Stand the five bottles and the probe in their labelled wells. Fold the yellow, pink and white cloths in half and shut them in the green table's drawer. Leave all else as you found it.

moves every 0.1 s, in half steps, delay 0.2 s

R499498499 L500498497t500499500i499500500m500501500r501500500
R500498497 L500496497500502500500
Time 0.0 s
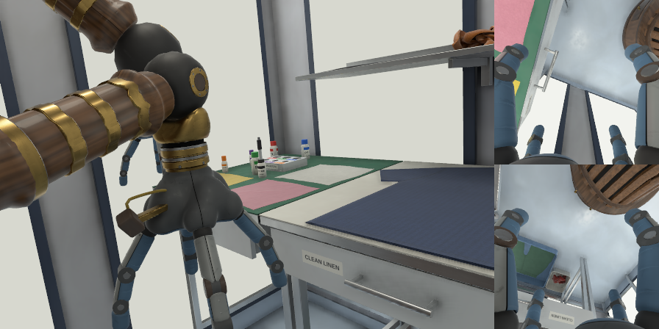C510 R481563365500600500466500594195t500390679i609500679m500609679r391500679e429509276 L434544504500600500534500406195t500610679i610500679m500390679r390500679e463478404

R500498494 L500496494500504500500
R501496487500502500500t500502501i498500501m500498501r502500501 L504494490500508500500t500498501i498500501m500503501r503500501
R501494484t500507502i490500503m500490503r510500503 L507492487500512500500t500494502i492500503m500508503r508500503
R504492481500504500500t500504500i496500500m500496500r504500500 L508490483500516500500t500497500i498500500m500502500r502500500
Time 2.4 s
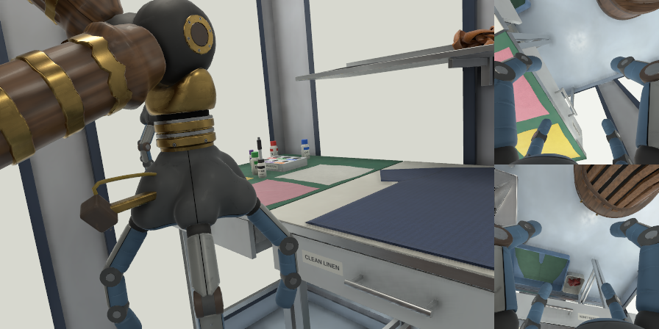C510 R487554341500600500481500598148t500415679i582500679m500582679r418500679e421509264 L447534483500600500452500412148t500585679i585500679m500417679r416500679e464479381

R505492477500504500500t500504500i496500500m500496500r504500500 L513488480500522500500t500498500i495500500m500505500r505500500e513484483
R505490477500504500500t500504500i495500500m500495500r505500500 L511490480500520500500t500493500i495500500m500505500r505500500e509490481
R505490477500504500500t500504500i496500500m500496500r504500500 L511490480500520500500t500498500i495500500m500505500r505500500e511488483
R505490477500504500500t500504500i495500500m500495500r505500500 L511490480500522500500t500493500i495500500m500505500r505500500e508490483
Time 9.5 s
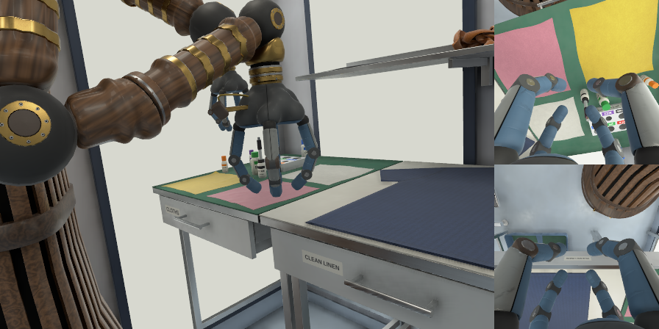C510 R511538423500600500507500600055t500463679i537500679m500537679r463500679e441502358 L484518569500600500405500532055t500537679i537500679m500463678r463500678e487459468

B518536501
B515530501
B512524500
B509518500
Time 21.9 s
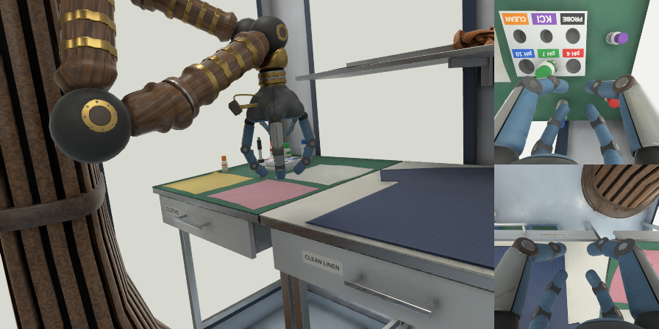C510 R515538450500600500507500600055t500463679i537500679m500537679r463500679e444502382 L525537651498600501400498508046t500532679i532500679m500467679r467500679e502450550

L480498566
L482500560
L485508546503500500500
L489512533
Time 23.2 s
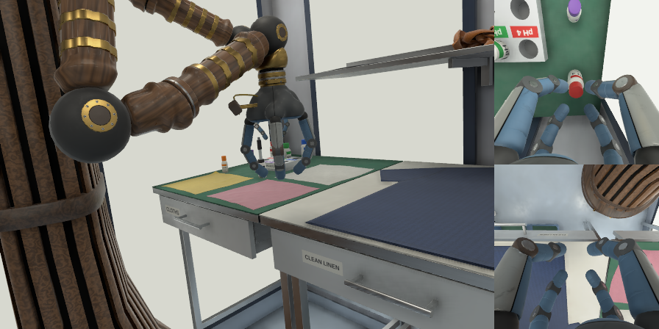C510 R514538450500600500507500600055t500463679i537500679m500537679r463500679e444502382 L520542671497600504400497508046t500532679i532500679m500467679r467500679e496451570

hold
L497500497
L497504497
L497510497
L499514499
L497516497e496500507
L497518497
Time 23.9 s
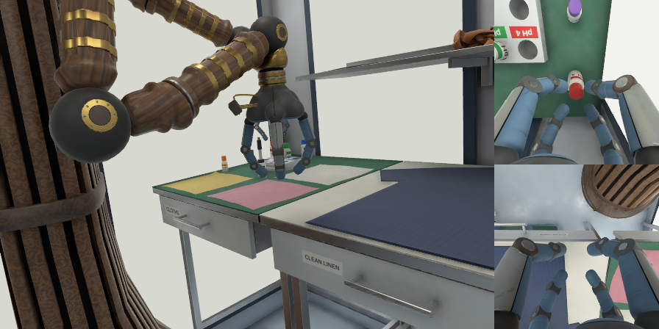C510 R514538450500600500507500600055t500463679i537500679m500537679r463500679e444502382 L520544671497600504400497508046t500532679i532500679m500467679r467500679e496452570

L498518496
L497516497
L497510497
L497506497
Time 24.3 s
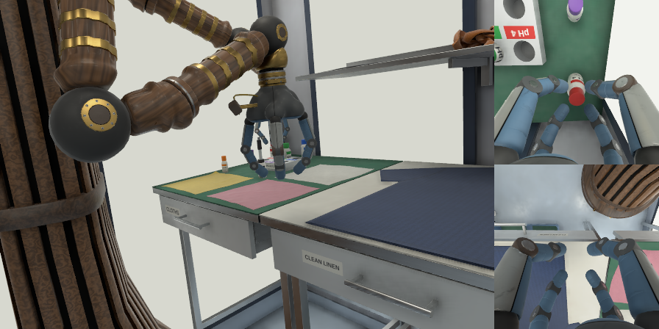C510 R514538450500600500507500600055t500463679i537500679m500537679r463500679e444502382 L520549671497600504400497507046t500532679i532500679m500467679r467500679e495453571

hold
hold
hold
L500498497
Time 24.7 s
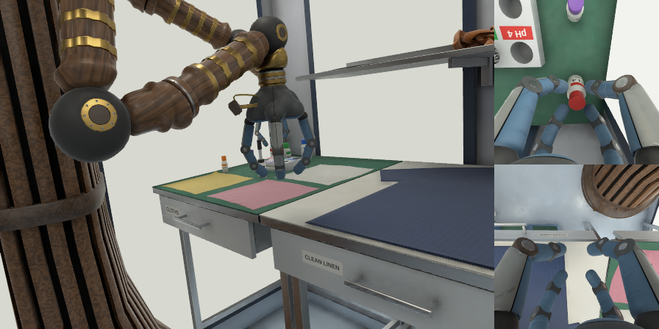C510 R514538450500600500507500600055t500463679i537500679m500537679r463500679e444502382 L520550671497600504400497508046t500532679i532500679m500467679r467500679e494453571

hold
L500498497
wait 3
Lt500495500i494500500m500506500r506500500
Lt500489500i489500500m500511500r511500500
Lt500488500i488500500m500512500r512500500
Lt500496500i497500499m500503499r503500499
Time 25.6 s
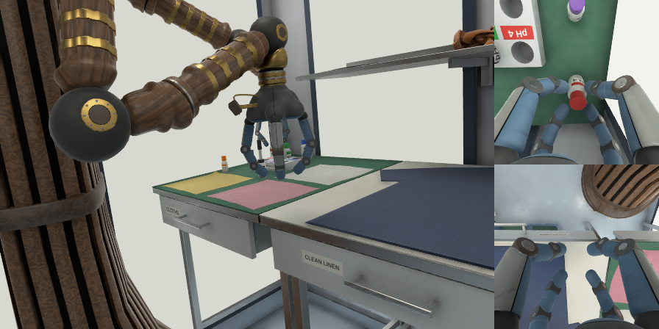C510 R514538450500600500507500600055t500463679i537500679m500537679r463500679e444502382 L520550670497600504400497508036t500527679i528500679m500472679r472500679e494453570

Lt500496498i493500497m500507497r507500497
Lt500494496i489500494m500511494r511500494
Lt500492496i487500494m500513494r513500494
Lt500494497i491500496m500509496r509500496
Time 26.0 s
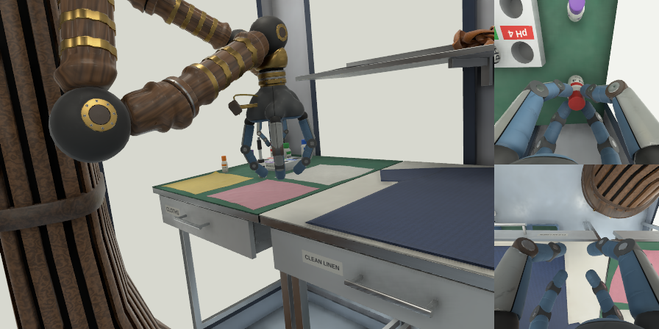C510 R514538450500600500507500600055t500463679i537500679m500537679r463500679e444502382 L520550670497600504400497508024t500521678i521500678m500478678r478500678e494453570

hold
Lm499509496
hold
hold
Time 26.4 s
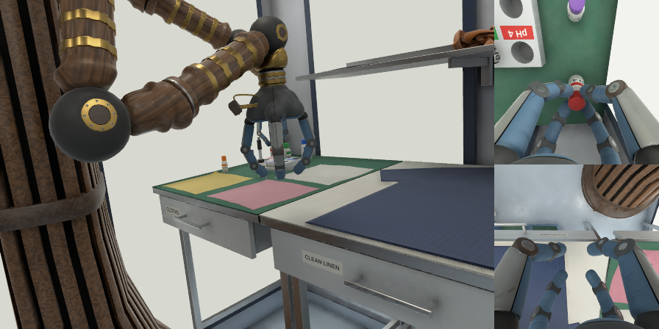C510 R514538450500600500507500600055t500463679i537500679m500537679r463500679e444502382 L520550671497600504400497508023t500521678i521500678m500478678r478500678e494453570

hold
hold
hold
L497496497
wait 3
L499490499
L499482499
L500472497
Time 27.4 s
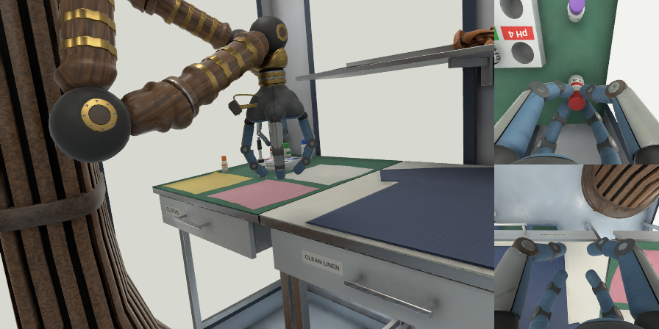C510 R514538450500600500507500600055t500463679i537500679m500537679r463500679e444502382 L520550670497600504400497508023t500521678i521500678m500478678r478500678e494453570

L500462497
L500456492t500494497i489499495m499510495r510501495
L501454484t500493496i488499493m499512494r512501494e519482482
L503462470t500491496i486500493m500513493r513500494e520486470
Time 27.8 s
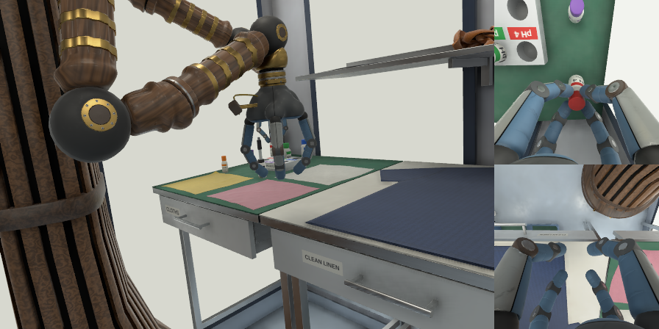C510 R514538450500600500507500600055t500463679i537500679m500537679r463500679e444502382 L520543670497600504400497508023t500521678i521500678m500478678r478500678e497451568

L503472456i487500493e515496457
L501486441e512506443
L500494429r513500493e512512434
L503498423e509514429
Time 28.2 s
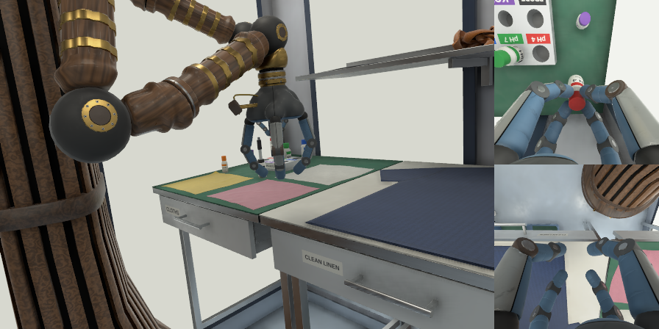C510 R515538450500600500507500600055t500463679i537500679m500537679r463500679e444502382 L521537663498600504400497508023t500521678i520500678m500479678r478500678e501450557

L504498428e505510433
L503502438e502508445
L500508450e500508459
L499512466
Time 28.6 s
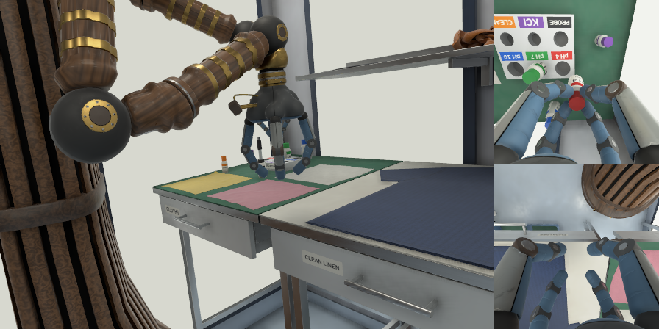C510 R515538450500600500507500600055t500463679i537500679m500537679r463500679e444502382 L521536647498600504400497507023t500521678i520500678m500479678r479500678e502453541

L501512482499500501500
L498510493
L499506499
L497502500
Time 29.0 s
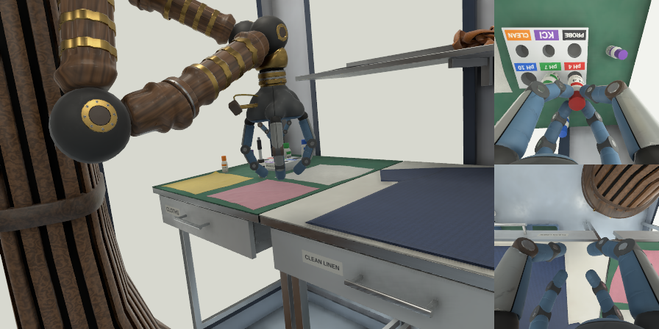C510 R515538450500600500507500600055t500463679i537500679m500537679r463500679e444502382 L522539641497600504400496508023t500521678i520500678m500479678r479500678e501455537

hold
hold
hold
hold
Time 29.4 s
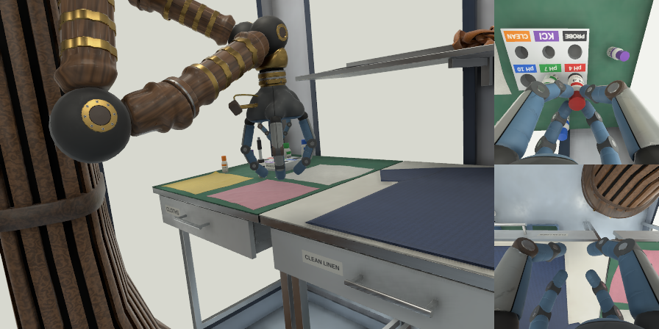C510 R514538450500600500507500600055t500463679i537500679m500537679r463500679e444502382 L521540641497600504400496508023t500521678i520500678m500479678r479500678e501455537

L499500499
L499504499
L499506499
L499510499
L499512499
L497516500
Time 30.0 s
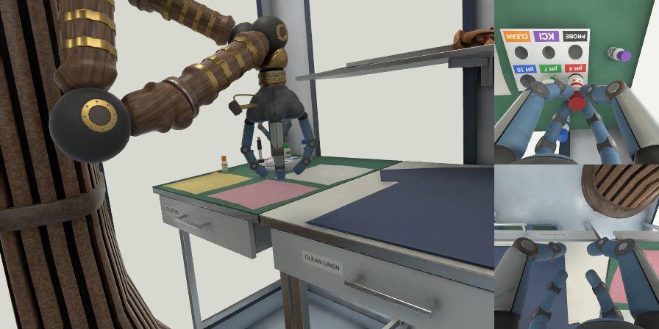C510 R515538450500600500507500600055t500463679i537500679m500537679r463500679e444502382 L522541640497600504400496508023t500521678i520500678m500479678r479500678e500456537

L497516500
L497518497
L497516497
L497514500
